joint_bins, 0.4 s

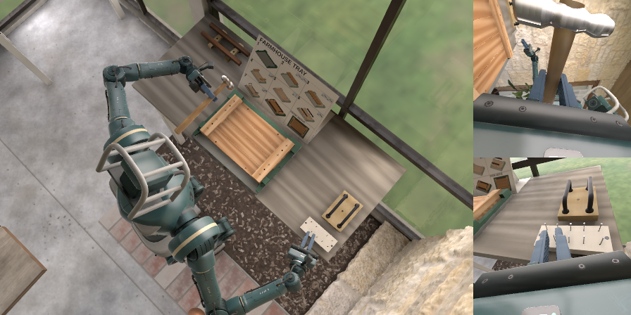R joints -32 42 33 104 -71 46 -66, 409 -438 58, 83 44 -34, 46 -89 0, 13. L joints 65 71 -84 90 5 73 -34, 433 230 212, 0 -99 12, -23 12 97, 23. Torso joints 406. Base. Camera 164 -442 1744, 12 26 -96, 80 -60 -6

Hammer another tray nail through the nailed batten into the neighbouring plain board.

129 129 125 127 126 126 129 29 128 129 128 129 128 128 128 2 128 128 128 128
